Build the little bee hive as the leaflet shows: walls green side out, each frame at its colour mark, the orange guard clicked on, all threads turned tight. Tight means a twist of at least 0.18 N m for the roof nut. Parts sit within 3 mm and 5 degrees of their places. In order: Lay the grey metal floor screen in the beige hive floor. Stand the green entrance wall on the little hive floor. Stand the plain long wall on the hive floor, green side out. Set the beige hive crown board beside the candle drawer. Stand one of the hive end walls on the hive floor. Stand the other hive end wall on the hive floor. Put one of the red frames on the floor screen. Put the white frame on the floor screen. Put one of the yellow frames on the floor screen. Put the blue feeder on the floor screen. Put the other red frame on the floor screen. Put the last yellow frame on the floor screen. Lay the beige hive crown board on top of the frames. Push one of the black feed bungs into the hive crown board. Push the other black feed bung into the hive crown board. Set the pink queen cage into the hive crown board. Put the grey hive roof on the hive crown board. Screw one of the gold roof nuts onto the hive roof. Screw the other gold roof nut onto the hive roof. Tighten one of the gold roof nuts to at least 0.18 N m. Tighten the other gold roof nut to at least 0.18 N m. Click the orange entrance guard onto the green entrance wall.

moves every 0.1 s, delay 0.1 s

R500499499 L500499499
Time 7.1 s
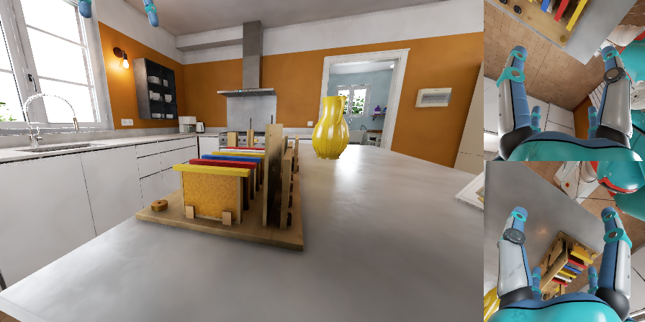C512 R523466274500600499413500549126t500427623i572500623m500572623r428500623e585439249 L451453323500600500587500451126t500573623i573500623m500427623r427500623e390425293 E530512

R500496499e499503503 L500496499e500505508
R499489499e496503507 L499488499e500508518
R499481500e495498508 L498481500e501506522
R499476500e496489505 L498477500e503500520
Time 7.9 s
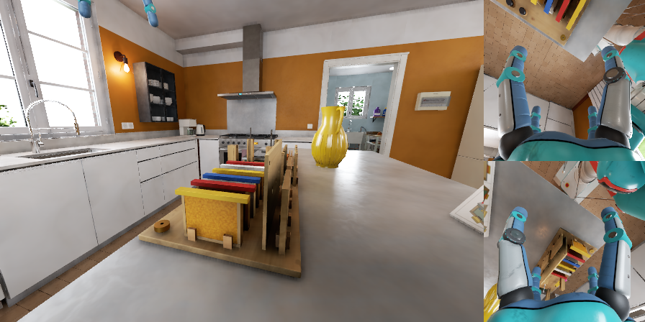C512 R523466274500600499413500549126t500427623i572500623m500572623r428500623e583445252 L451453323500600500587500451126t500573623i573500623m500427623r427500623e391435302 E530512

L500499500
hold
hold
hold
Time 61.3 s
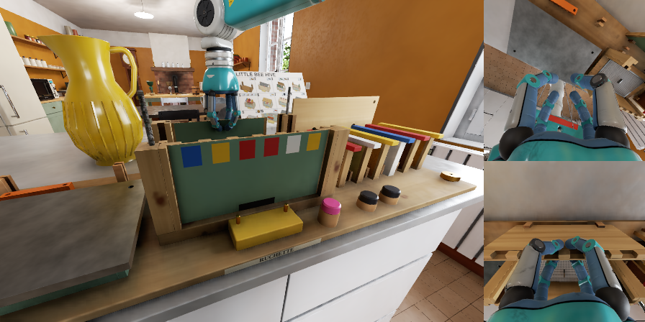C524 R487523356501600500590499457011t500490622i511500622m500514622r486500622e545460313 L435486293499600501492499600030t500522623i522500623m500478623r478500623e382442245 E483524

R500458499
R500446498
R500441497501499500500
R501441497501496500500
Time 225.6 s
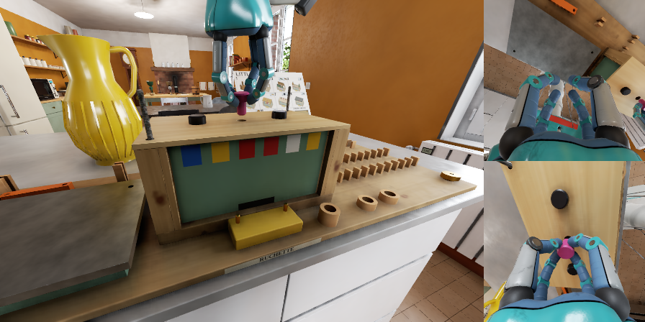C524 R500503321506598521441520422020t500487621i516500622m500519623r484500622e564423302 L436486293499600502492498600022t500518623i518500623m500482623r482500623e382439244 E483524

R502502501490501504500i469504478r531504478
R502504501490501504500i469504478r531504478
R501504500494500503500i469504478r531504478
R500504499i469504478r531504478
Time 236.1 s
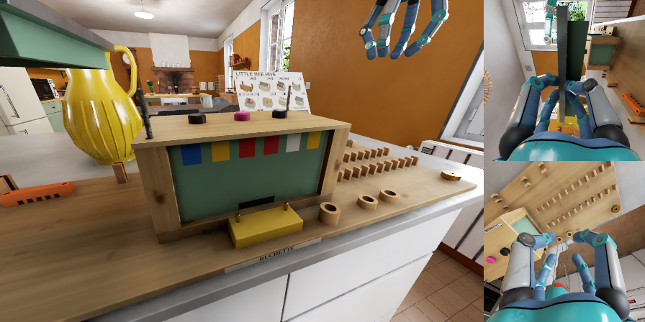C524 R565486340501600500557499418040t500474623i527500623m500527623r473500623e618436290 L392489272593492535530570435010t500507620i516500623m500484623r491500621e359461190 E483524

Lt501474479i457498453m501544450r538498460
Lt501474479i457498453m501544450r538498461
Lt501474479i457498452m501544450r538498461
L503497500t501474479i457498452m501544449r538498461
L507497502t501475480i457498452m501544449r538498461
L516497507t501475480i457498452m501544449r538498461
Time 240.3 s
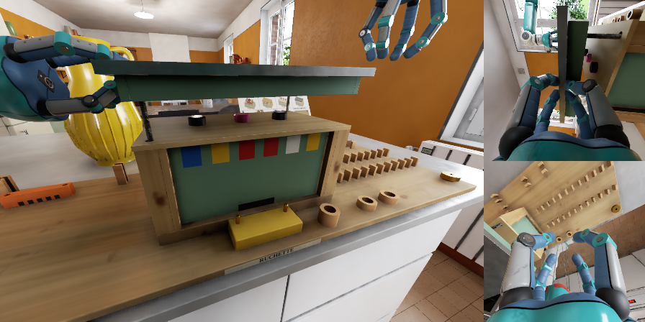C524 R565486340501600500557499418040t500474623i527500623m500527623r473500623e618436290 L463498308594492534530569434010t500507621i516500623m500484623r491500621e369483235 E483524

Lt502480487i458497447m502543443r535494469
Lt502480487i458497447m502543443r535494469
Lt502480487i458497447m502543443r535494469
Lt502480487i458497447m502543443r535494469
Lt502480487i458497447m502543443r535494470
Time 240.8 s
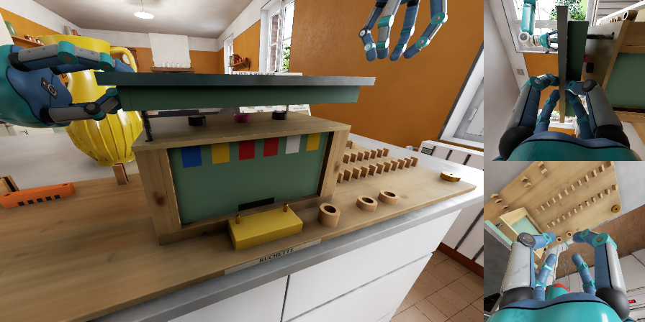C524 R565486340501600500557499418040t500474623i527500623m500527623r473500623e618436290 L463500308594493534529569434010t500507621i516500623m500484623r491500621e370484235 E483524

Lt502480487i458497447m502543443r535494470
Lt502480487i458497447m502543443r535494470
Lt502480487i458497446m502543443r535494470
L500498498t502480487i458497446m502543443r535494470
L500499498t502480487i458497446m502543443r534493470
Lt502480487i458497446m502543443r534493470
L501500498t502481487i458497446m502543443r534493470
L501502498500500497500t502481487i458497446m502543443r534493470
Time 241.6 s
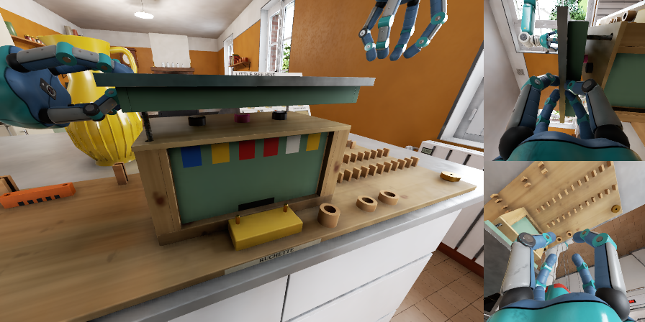C524 R565486340501600500557499418040t500474623i527500623m500527623r473500623e618436290 L463500308594493534529569434010t500507621i516500622m500484623r491500621e370484235 E483524

L500504498t502481487i458497446m502543442r534493470
L500504499t502481487i458497446m502543442r534493470
L500503499t502481487i458497446m502543443r534493471
L500501499t502480487i458497446m502543443r534493471
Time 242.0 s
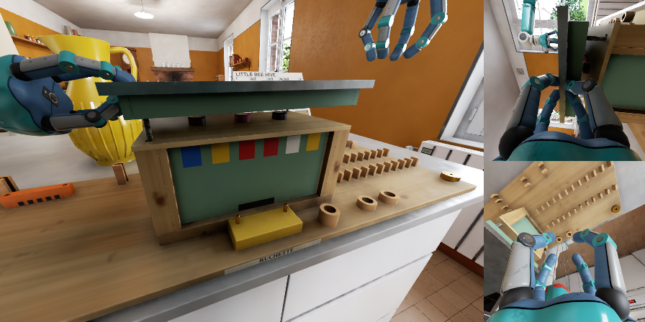C524 R565486340501600500557499418040t500474623i527500623m500527623r473500623e618436290 L463502308594492534530569434010t500507621i515500622m500484623r491500621e370486235 E483524

L500499499t502480487i458497446m502543443r534493470
Lt502480487i458497446m502543443r534493470
Lt502480487i458497446m502543443r534493470
Lt502480487i458497446m502543443r534493470
Lt502480487i458497446m502543443r534493470
L500498499501499499500t502480487i458497446m502543443r534493470
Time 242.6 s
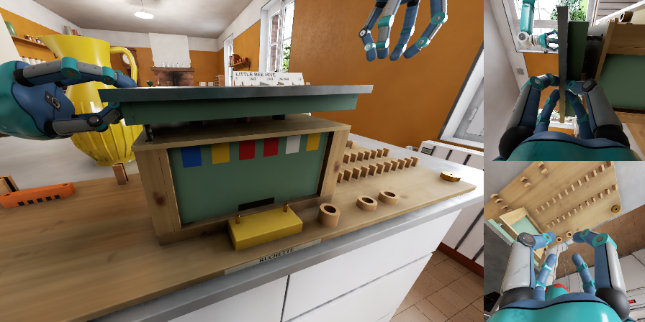C524 R565486340501600500557499418040t500474623i527500623m500527623r473500623e618436290 L463503308594492534530569434010t500507621i515500622m500484623r491500621e370486235 E483524

Lt502480487i458497446m502543443r534493470
Lt502480487i458497446m502543443r534493470
Lt502480487i458497446m502543443r534493470
Lt502480487i458497446m502543443r534493470
Lt502480487i458497446m502543443r534493470
L500499499t502480487i458497446m502543443r534493470
L500502499t502480487i458497446m502543443r534493470
L501505498t502480487i458497446m502543443r534493470
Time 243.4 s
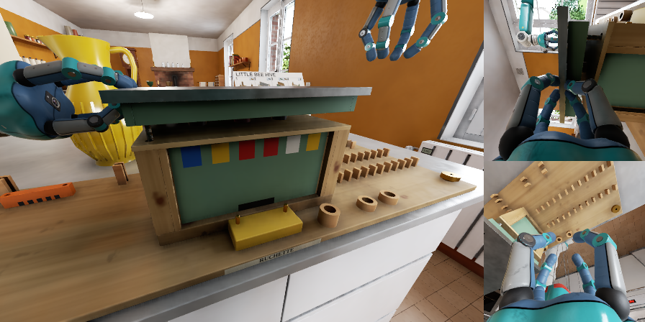C524 R565486340501600500557499418040t500474623i527500623m500527623r473500623e618436290 L463503308594493534530569434010t500507621i515500622m500484623r491500621e370486235 E483524

L501507498t502480487i458497446m502543443r534493470
L500507499t502480487i458497446m502543443r534493470
L500505499t502480487i458497446m502543443r534493470
L500502499t502480487i458497446m502543443r534493470
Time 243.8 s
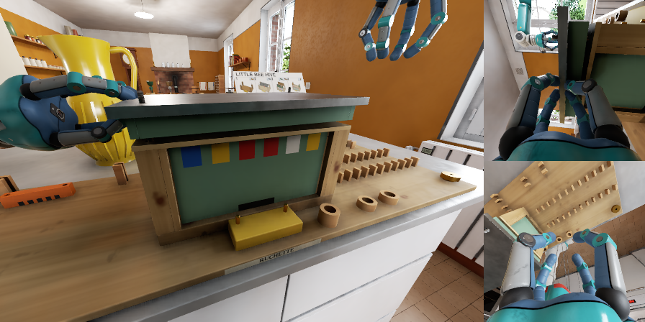C524 R565486340501600500557499418040t500474623i527500623m500527623r473500623e618436290 L463507308594493534530569434010t500507621i515500622m500484623r491500621e370488235 E483524

L500500499t502480487i458497446m502543443r534493470
Lt502480487i458497446m502543443r534493470
L500498499500500498500t502480487i458497446m502543443r534493470
Lt502480487i458497446m502543443r534493470
Lt502480487i458497446m502543443r534493470
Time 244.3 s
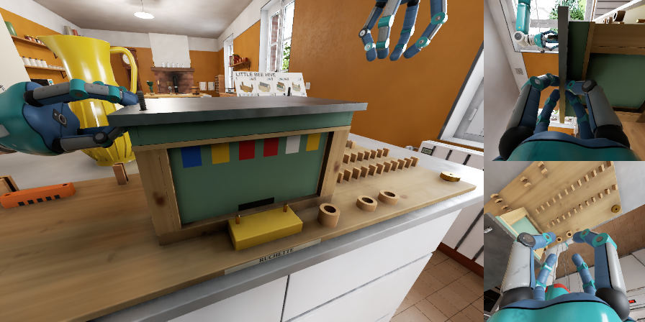C524 R565486340501600500557499418040t500474623i527500623m500527623r473500623e618436290 L463508308594493534529569434010t500507621i515500622m500484623r491500621e371489235 E483524

Rt500499500i501500500m500501500r499500500 L500499499500500500500t501490494i470498477m502531476r520498487
Lt500499500i499500500m500501500r501500500
Lt500502500i501500500m500499500r499500500
Lt500503500i503500500m500497500r497500500
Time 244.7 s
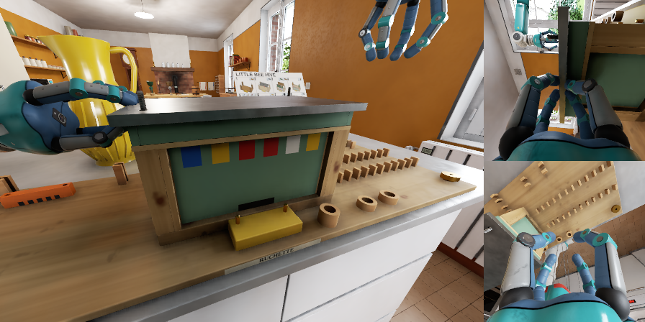C523 R565486340501600500557499418041t500473623i527500623m500527623r473500623e618436290 L463508308594494534528569434012t500508622i517500623m500483624r491500622e371488235 E483524

L501499499t500503500i503500499m500497499r496500500
Lt500510500i507500499m500493499r490500500
Lt500513501i508500499m500493499r487500501
Lt500515501i506500500
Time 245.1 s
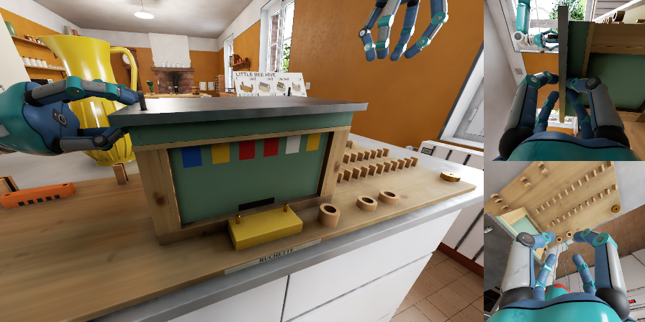C523 R565486340501600500557499418042t500473623i527500623m500528623r473500623e618436290 L463508308594493534529569434023t500514621i522500623m500478623r485500621e371489235 E483524

Lt500512502i501500501m500499500r493500502
Lt500504501i499500500m500502500r499500501
Lt500488496i485500494m500516494r515500494
Lt500474488i469500482m500532482r531500481
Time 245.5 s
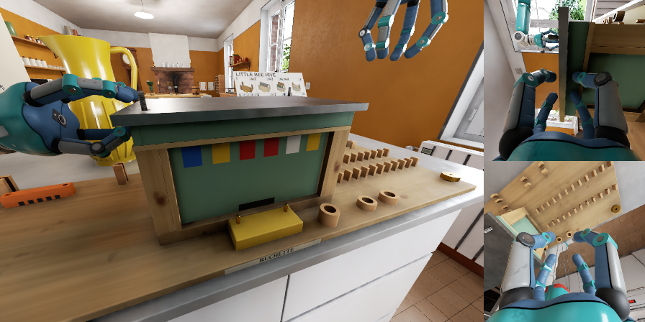C523 R565486340501600500557499418042t500473623i527500623m500528623r473500623e618436290 L463508308594493534529569434036t500525623i525500623m500476623r478500623e371489235 E483524

Lt500466478i460500467m500541466r540500465
Lt500509504i508500505m500492504r488500505
R501500499500499500500 L497500498t500516507i510500506m500491505r486500506
R503501499500497500500 L490500496t500519508i512500506m500489505r483500506
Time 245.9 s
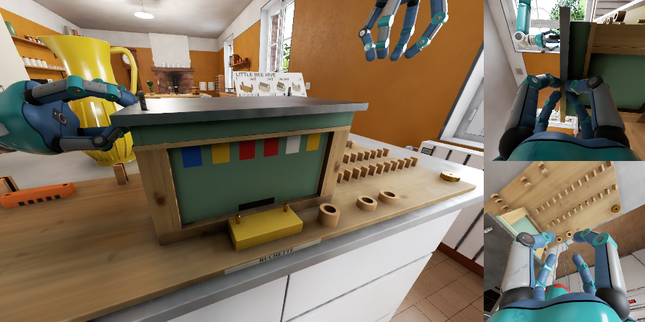C523 R565486340501600500558499418042t500473623i527500623m500528623r473500623e618436290 L463508308594492534529569434014t500512618i515500620m500484620r488500619e371489235 E483524

R508505499500490500500 L484500494500500501500t500510504m500490504r489500504
R513511498500480500500 L478499492500500502500t500501500i502500500m500498500r498500500
R519518497500471500500 L475500493502500507500t500497499i498500499m500502499r502500499
R524522497500465500500 L474502497504501516500t500496499r503500499
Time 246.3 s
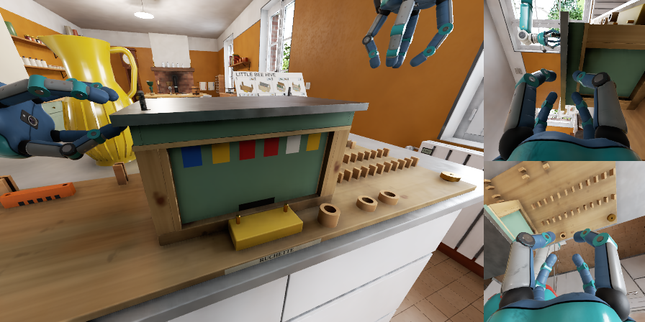C523 R569491339501600500574499433042t500473623i527500623m500528623r473500623e620438289 L455508305594495534528570434038t500526624i525500624m500475624r475500624e368486231 E483524

R526524497500461500500 L469504499506502525500
R527524497500460500500e515508486 L461507500508503532500
R527524496500459500500 L455509501509505537500
R526524496500460500500 L453509501508508539500
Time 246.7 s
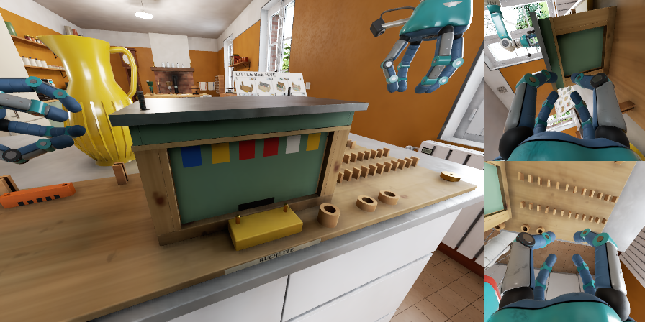C524 R580501338501600500599499483042t500473623i527500623m500528623r473500623e627442284 L440512305590529532495581441032t500522623i523500624m500477623r477500623e365470227 E483524

R527526497500460500500 L453509501507511539500
R527525497500460500500 L454509501505513538500
R527525497500459499500 L453510501504515537500e514467510
R527524497500459499500 L454510501502517537500
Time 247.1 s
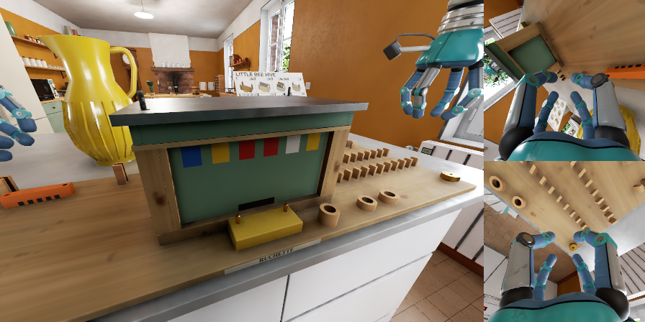C523 R592513337501600499591500542042t500473623i527500623m500528623r473500623e632446279 L418517305566572523442567454032t500522623i523500623m500477623r477500623e367451227 E483524

R527524497500459500500 L455511502500519536500
R526525497500459500500 L455512502498520535500
R526525497500460500500 L457520501496519532500
R526524497500460500500 L463532501494517528500
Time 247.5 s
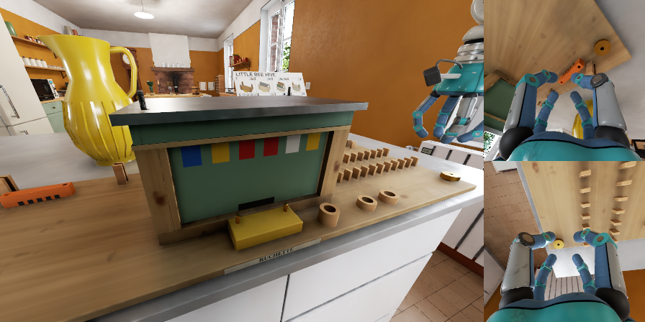C523 R603524336501600499550500587042t500473623i527500623m500528623r473500623e635449275 L397523306525597508406526476032t500522623i523500623m500477623r477500623e374442234 E483524

R525523497500462500500 L473535501495514520500
R522520498500467499500 L485526500497508512500
R516513498500476499500 L493514499499503505500
R509507498501485500500 L498505499500501502500
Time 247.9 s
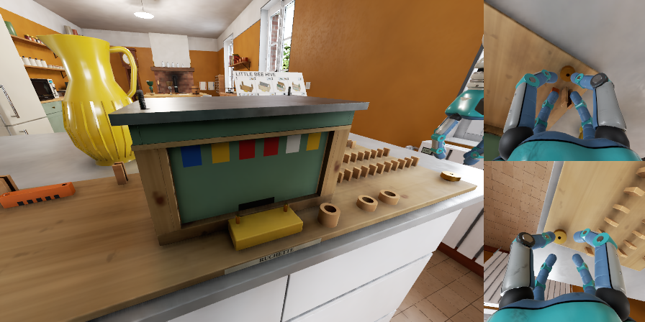C524 R614534335501600499501501600042t500473623i527500623m500528623r473500623e637451273 L386536305500600499400500492032t500522623i523500623m500477623r477500623e380444243 E483524

R504502499501493500500
R501500499500498500500
hold
hold
hold
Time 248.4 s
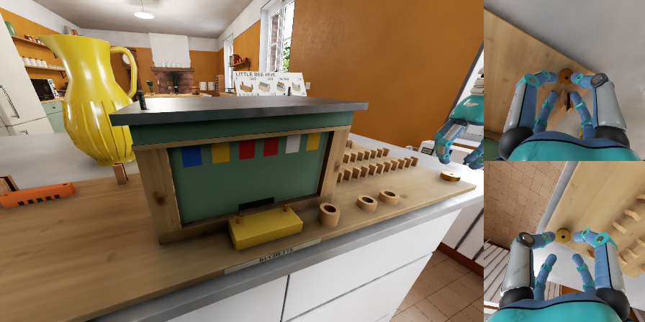C523 R615536335501600500491500600042t500473623i527500623m500528623r473500623e637452273 L386537306499600500400499492032t500522623i523500623m500477623r477500623e380445244 E483524

hold
R500503498 L500502499t500505500i505500500m500495500r495500500
R500508497499500500500 L498506500500500499500
R500514497 L497511500
R500518498e496501508 L498514500t500502500
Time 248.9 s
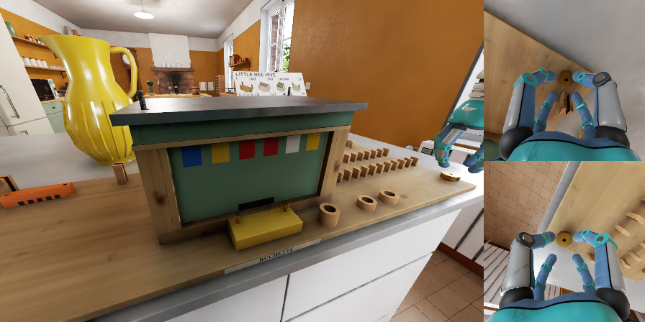C523 R615538334501600499491501600042t500473623i527500623m500528623r473500623e637452273 L385539306500600500400500492040t500526623i527500623m500474623r474500623e380446245 E483524

R501517498 L499514499
R500511500 L499510499
R500506499 L500505499
hold
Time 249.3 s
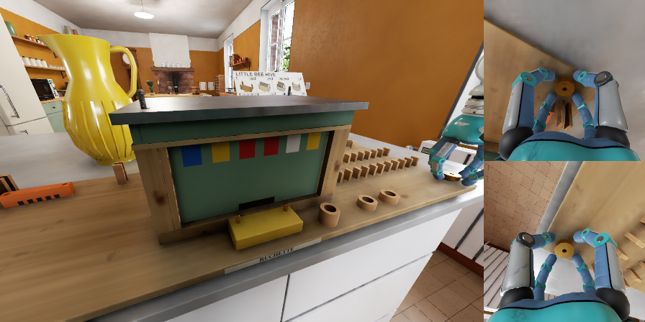C524 R615545334501600499491501600042t500473623i527500623m500528623r473500623e636453276 L385544306500600499400500492042t500528623i528500624m500472623r472500623e380450246 E483524

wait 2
Rt500505500i496500500m500495500r504500500 Lt500494500i494500500m500506500r505500500
hold
Rt500505500m500495500r504500500 Lt500494500i494500500r505500500
Rt500505500i496500500m500495500r504500500 Lt500494500i494500500m500506500r505500500
